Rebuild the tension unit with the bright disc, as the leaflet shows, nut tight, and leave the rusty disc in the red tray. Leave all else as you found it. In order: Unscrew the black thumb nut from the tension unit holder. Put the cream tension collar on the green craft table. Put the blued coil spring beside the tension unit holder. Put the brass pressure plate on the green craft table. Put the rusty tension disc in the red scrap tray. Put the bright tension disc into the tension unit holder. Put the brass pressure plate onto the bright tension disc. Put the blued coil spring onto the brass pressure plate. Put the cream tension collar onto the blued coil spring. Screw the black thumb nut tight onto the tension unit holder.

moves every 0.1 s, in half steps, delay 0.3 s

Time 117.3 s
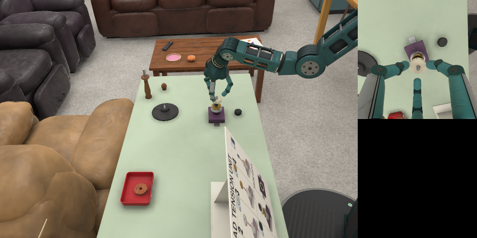C541 R524680494500600500560500420044t500471652i527516652m473516652e597628460

R573544509
R569568510
R559578509499502498500
R548578507
R537568505
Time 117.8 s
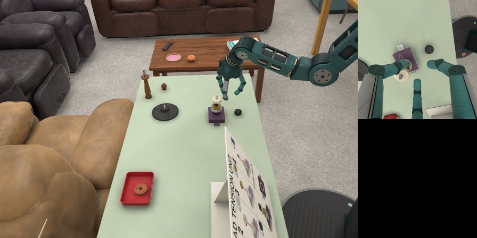C541 R540685496499600500560501420048t500468652i528516652m472516652e612637457

R521540503
R507514500
hold
R500500500
R500502500t500502500i499499500m501499500
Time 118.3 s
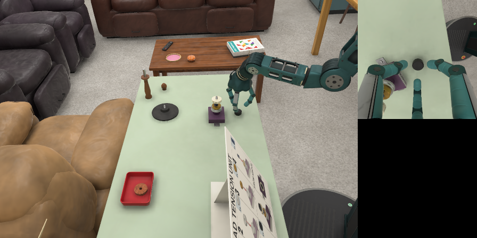C541 R548699498499600500559500419048t500468652i528516652m472516652e619640456

R500516500t500503499i497498499m504498499
R500532500t500501500i499499500m501499500
R500538500t500502499i497499499m503498499
R500534500t500505499i494497498m506496498
R499520498500500500500t500501500i499500500m501499500
Rt500498501i502501501m498501501
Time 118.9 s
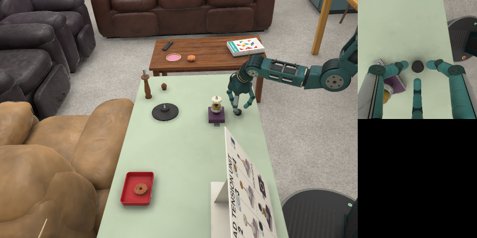C541 R548703498500600500559500419044t500470652i526515652m474515652e619640456

hold
hold
Rt500502500i499499500m502499500
Rt500505500i497498500m504498500
hold
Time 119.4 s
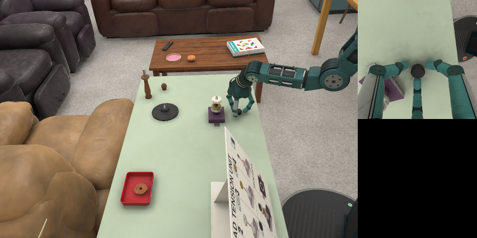C541 R548707497500600500559500419044t500469652i526515652m474515652e618640456

Rt500504500i497498500m504498500
Rt500504500i497498500m504498500
Rt500504500i497498500m504498500
Rt500504500i497498500m504498500
Rt500504500i497498500m504498500
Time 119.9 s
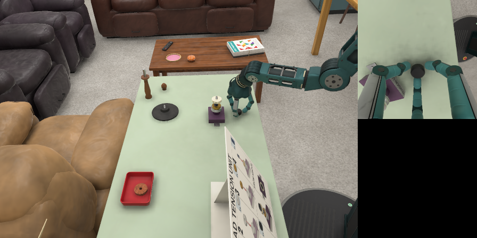C541 R548707497500600500559500419035t500475652i523513652m478513652e618640456

Rt500501500i501500500m501500500
Rt500503499i496498499m504497498
Rt500506497i492495496m509495495
Rt500508496i489493495m511494494
Rm510494495
R498492501
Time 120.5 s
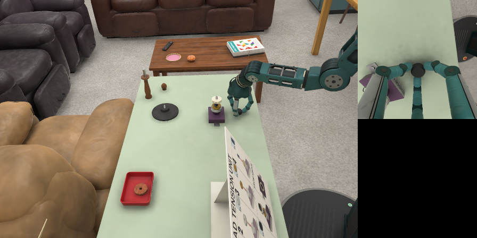C541 R548707497500600500559500419029t500478653i521512652m481511652e618640456

R498482501
R492462498500494500500m509495496
R484442494502488499500
R473426492502484499500
R465420490500480500500
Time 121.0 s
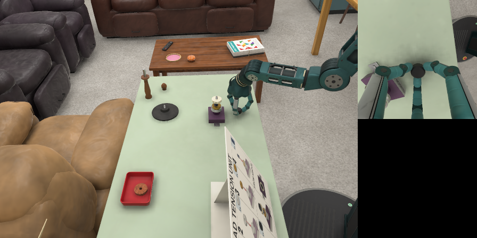C541 R548704497500600500559500420026t500479652i520512652m482510651e618640456

R456420491500478500500
R448426494500478500500
R442440495498480501500
R437456496497482499500
R441476498499486498500
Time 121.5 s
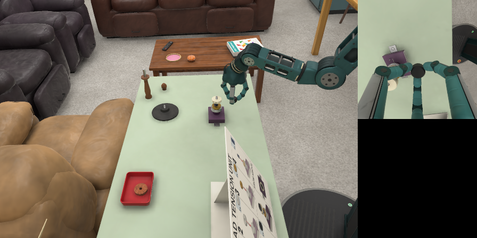C541 R539684495500600501572501431026t500479652i520512652m482510651e611636458

R448492501499490498500
R469504501
R488508501
hold
hold
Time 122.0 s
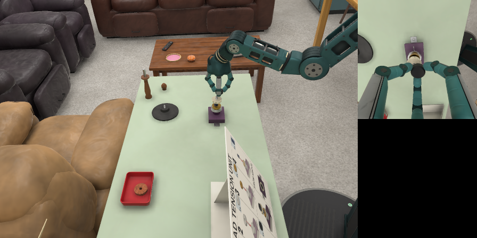C541 R524677495501600500581499441026t500479652i520512652m482510651e599629461

hold
hold
R501504497
R501506494
R501510494
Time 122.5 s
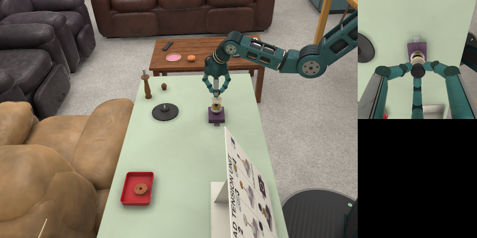C541 R524678495501600500581499441026t500479652i520512652m482510651e599629461

R501512497
R500514500500498500500
R500514500
hold
hold
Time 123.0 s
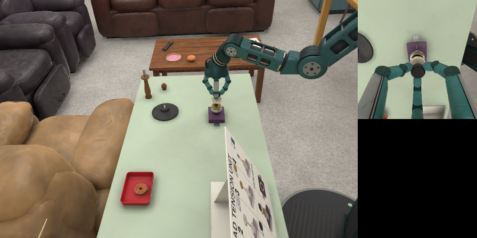C541 R524680494501600500581500441026t500479652i520511652m482510651e599629461

hold
R502502499501520502500t500508497i489493495m511494495
R502502499501544502500t500509497i488493495m512494495
R502502499500568500500i488493494m512493494
R501502497497586499500
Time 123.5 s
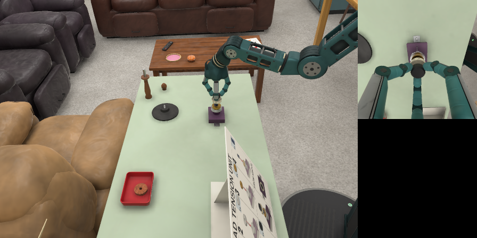C541 R524681494500600500580500440026t500479651i520511651m482510652e599630460

R500502500493604497500t500509496
R500502500486616497500
R500500500483620499500
R501500502482620502500
R501500502484622506500
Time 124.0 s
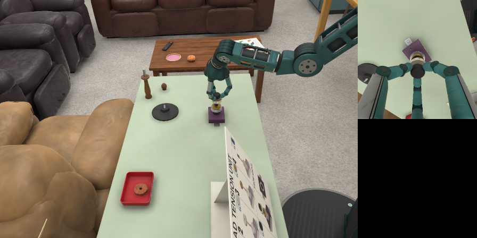C541 R524681494500600497518497402025t500480652i519511651m482510652e589621461

R503500501486622507500
R502500499489622509500
R499500498494620509500
R499500498496622505500
R497498499497622502500
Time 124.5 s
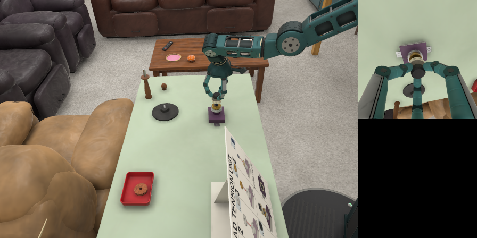C541 R524682495487599490428484432026t500480651i519511651m482511652e580609467

R496498501497622502500
R494498502499620503500
R494500502499622503500
R494500502499622503500t500508497m514493493
R493498504499622503500
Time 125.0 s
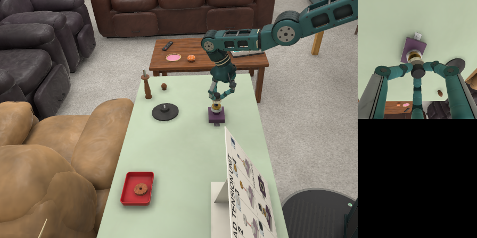C541 R525682494482598510412480543026t500480651i519511651m482511652e578604472

R493500504499622503500
R494500506501622504500
R494500506502622503500
R496500508502622503500
R497500509502622503500
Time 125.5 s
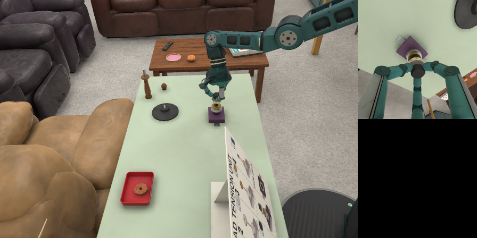C541 R524682494501598521499479598026t500480651i519511651m481511652e583611472

R497500509501622502500
R498500508501622502500
R499500510503622501500
R501500509503614501500
R500500507504572502500
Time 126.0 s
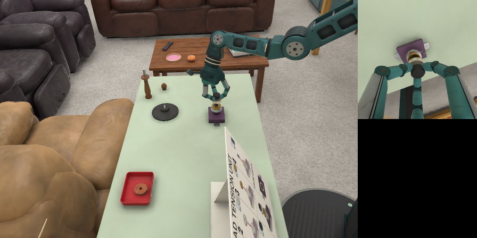C541 R524682494518598511582479554026t500480651i519511651m481511652e588616470

R501498504503526501500
R501498504
Rt500507498i488494494m515492492
Rt500505498i491496496m511494494
R499498503502498499500t500502500i497499499m504498499
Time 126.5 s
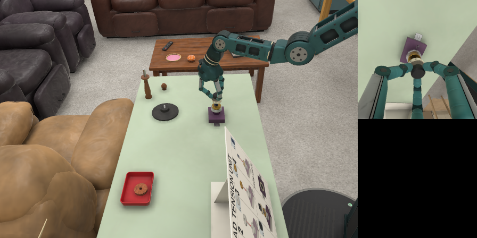C541 R524682494520598496596480482026t500480651i519511651m481511652e590620468

R499498503500494500500t500499500i501500500m499500500
R499500503500486500500t500499500i501501500
R501500502500472500500t500498500i501501500m499501500
R502500499500436500500t500498500i502501500
R502500499500402500500i501501500m500500499
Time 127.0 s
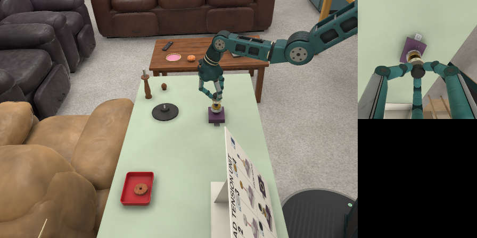C541 R523682494520598497597480485029t500479651i520512652m479512653e590619468

R501500497500384500500m500500499
R501498497500380500500t500500499
R502498496500378500500
R502498499499378498500
R503500501499380498500
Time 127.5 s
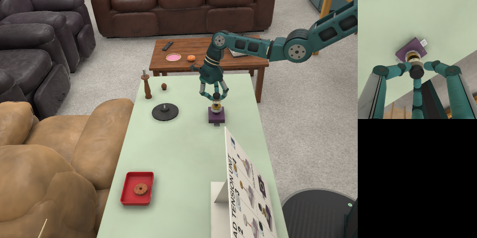C541 R524682494517598512581479555032t500476651i522512652m478512652e588617470

R503498501500380500500
R504500499500380500500t500501500
R504500502499380498500
R503498505499382498500t500502500
R502498503499380498500t500502500
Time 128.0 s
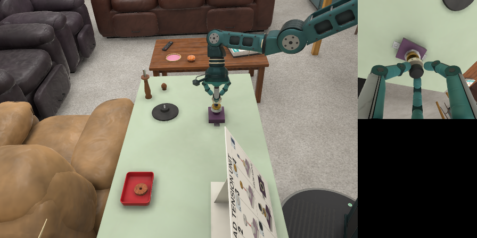C541 R524682494499598522497478598033t500475651i522512652m478512652e583611472

R501498502500380500500
R499498503500380500500t500503499
R499500503500380500500t500503499i499500500
R499500503502380499500
R498500501502380499500
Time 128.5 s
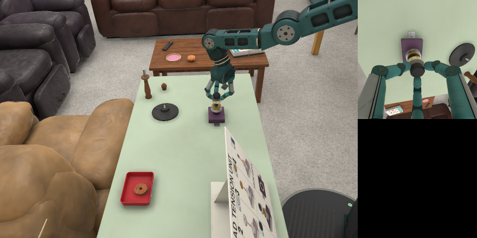C541 R524682495480598507408479531033t500476651i522513652m478512652e578604472

R498500501502380499500i498499499
R498500501501380502500
R498500501500380500500
R498500501500380500500t500499500i498499499
R498500501501380502500i498499499
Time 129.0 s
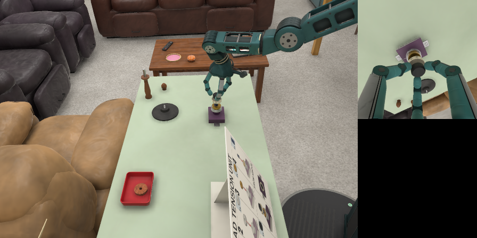C541 R524681495485598485431479431032t500477651i522513652m478512652e582611468

R498500501501380502500i497499499
R497500499500380500500
R497500499500380500500
R497500499501388502500
R497500499501428502500
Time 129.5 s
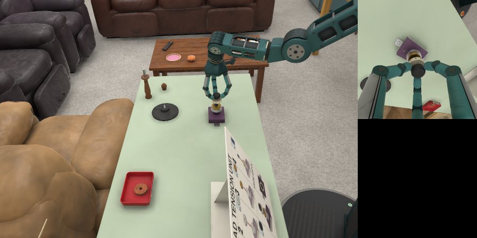C541 R524681495507598480530479407032t500477651i521512651m478512652e587618466

R500500500
hold
R501500502
R501500502500500500500
hold
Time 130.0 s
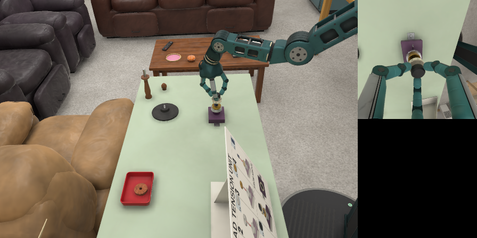C541 R524681495517598488580479444032t500477651i521512651m478513652e589619467

R500500500500502500500t500501501i503501501m499500500
R500500500500504500500
R500500500500506500500
R501500502500508500500t500503501
R500500500500514500500t500503501i501501501
R500500500500522500500t500504501
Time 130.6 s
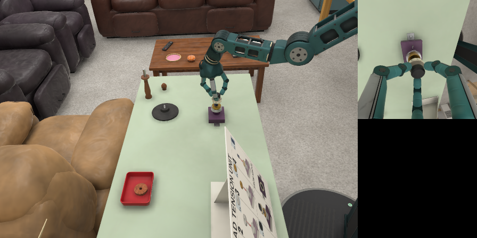C541 R524681495517598488579479442033t500477652i522513652m477513652e589619467

R503500501500546500500
R504500499500584500500t500504498i494497498m506497498
R504500499499610498500t500507496i490494496m511494496
R504502499499618498500t500511494i486492493m514492493
R504500499500618500500t500512494i487493494m513492494
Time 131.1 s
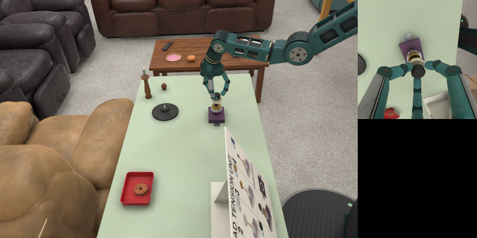C541 R524681495511598482552479417032t500480653i523513652m478513652e588619466

R504498499500620500500t500512494i487492493m513492493
R502498496500618500500i487492494m513492494
R499498496499618498500
R499498496499620498500t500511495
R498498497500620500500
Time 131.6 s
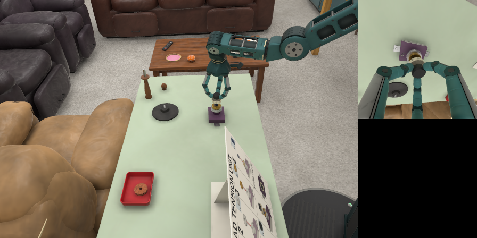C541 R524682495489598482451479416026t500481652i520512651m481511651e584613467

R495498496500618500500
R495498496498618501500
R494498499498620501500
R493498500498620501500
R492498503499620503500
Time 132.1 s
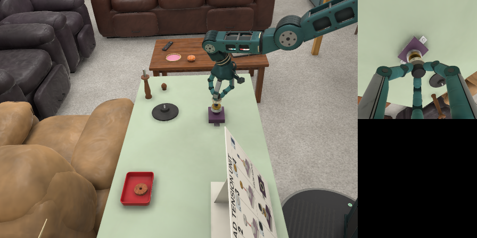C541 R525682494479598502402479504026t500481652i520512651m481511651e579605470

R492498503499620503500
R492498506499620503500
R492498506499622503500i487491494m512492494
R493498507501622504500i487491494m512492494
R494498509501622504500i488491494m512492494
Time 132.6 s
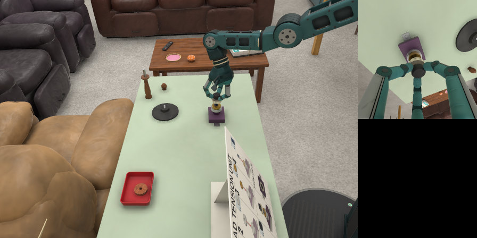C541 R525682493493598519459479589026t500481652i520512651m481511651e580607472

R495498511501620504500i488491494m512492494
R495500511499620503500i488491494m512492494
R498500511501620502500i488491494m512492494
R501498512502620503500i488491494m512492494
R501498512504620502500i488491494m512492494
